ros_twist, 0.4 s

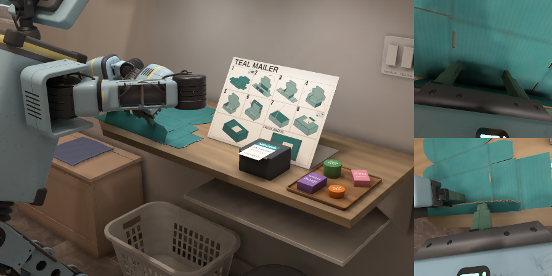R 482 -97 62, 47 24 -85, 13 -97 -20, 0. L 523 35 15, 1 0 -100, -1 -100 0, 92. Base. Camera -672 -1470 738, 67 64 -38, 68 -73 -2

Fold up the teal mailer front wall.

right_twist: {linear: {x: 0.055, y: -0.045, z: 0.044}, angular: {x: -0.12, y: 0.27, z: -0.03}}
right_gripper: {position: 0.000}
left_twist: {linear: {x: 0.000, y: 0.000, z: 0.000}, angular: {x: 0.00, y: 0.00, z: 0.00}}
left_gripper: {position: 0.092}
cmd_vel: {linear: {x: 0.000, y: 0.000}, angular: {z: 0.000}}
